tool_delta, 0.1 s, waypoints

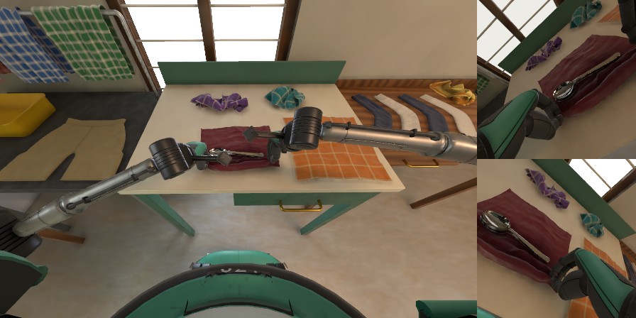R 110 415 296, 0 99 -13, 0 13 99, 0, tips 16 45 122, 24 55 124, 5 54 124, -10 43 56, -22 42 51. L -114 438 283, 1 100 1, 0 1 -100, 0, tips 21 -50 119, 21 -62 126, 6 -48 121, -10 -43 56, -22 -42 51. Base. Head 0 48. Camera 1303, 0 81 58, 100 0 0

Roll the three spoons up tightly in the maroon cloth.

R500501500500500500500t501514494i498492497m500493497r500500500l501498502 L498500504499499500500t500475484i499525490m498507495r499500500l501501501 B500500500
